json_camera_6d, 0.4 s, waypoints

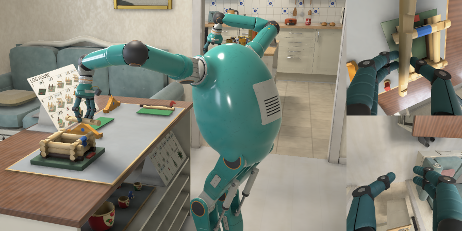R 230 -356 2385, -13 83 55, -97 -22 11, 34, tips 0 -26 145, 12 25 147, -12 25 147. L -376 14 1664, -8 100 5, -54 0 -84, 18, tips 0 18 145, 12 -17 147, -12 -17 146. Base. Camera 669, -1 -95 -30
{"right": {"position": [0.230, -0.356, 2.385], "rotation": [-0.213, 0.514, -0.831, -0.968, -0.224, 0.110], "gripper": 0.034, "thumb": [0.000, -0.026, 0.145], "index": [0.012, 0.025, 0.147], "middle": [-0.012, 0.025, 0.147]}, "left": {"position": [-0.376, 0.014, 1.664], "rotation": [0.837, 0.092, -0.539, -0.541, -0.005, -0.841], "gripper": 0.018, "thumb": [0.000, 0.018, 0.145], "index": [0.012, -0.017, 0.147], "middle": [-0.012, -0.017, 0.146]}, "base": [0.000, 0.000, 0.000]}

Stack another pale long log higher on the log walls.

{"right": {"position": [0.229, -0.355, 2.386], "rotation": [-0.213, 0.513, -0.831, -0.969, -0.223, 0.110], "gripper": 0.034, "thumb": [0.000, -0.026, 0.146], "index": [0.012, 0.025, 0.147], "middle": [-0.012, 0.025, 0.147]}, "left": {"position": [-0.426, 0.042, 1.587], "rotation": [0.931, 0.101, -0.351, -0.350, -0.034, -0.936], "gripper": 0.003, "thumb": [0.000, 0.007, 0.141], "index": [0.012, -0.008, 0.143], "middle": [-0.012, -0.008, 0.144]}, "base": [0.000, 0.000, 0.000]}
